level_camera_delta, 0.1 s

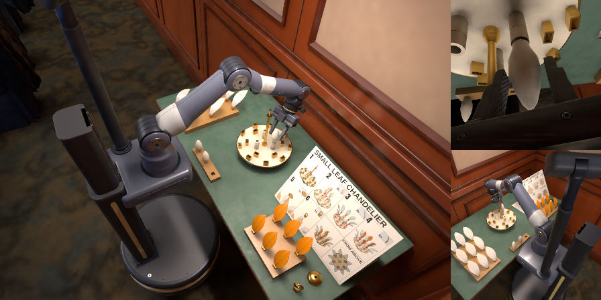R 237 966 874, -35 88 -32, 68 0 -73, 42. Base. Camera 1096, 1 78 63, 100 -1 0

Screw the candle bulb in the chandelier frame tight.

R500501501500487499478 B500500500
